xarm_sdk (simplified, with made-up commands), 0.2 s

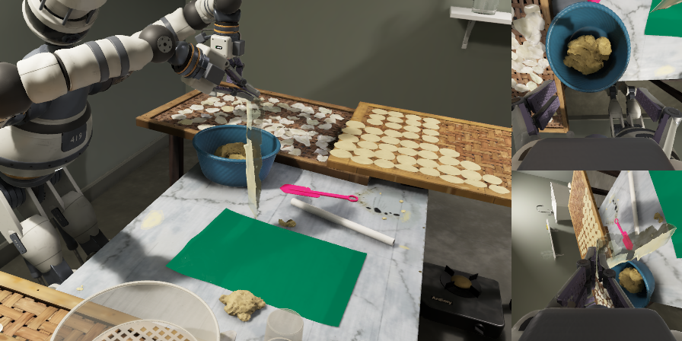R 551 24 1050, 53 69 -49, -26 -42 -87, 2. L 402 227 974, 0 0 -100, 0 -100 0, 120. Camera 915 -886 1369, -30 83 -46, 92 37 7
right.set_servo_cartesian([551.3, 23.9, 1050.0, -119.6, -2.2, -36.1])
right.set_gripper_position(15)
left.set_servo_cartesian([402.2, 227.0, 973.8, 179.9, 0.0, 0.0])
left.set_gripper_position(850)

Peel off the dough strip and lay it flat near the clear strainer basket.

right.set_servo_cartesian([512.5, 29.4, 1050.0, -121.0, -2.1, -26.6])
right.set_gripper_position(0)
left.set_servo_cartesian([402.3, 227.1, 973.8, 180.0, 0.0, 0.0])
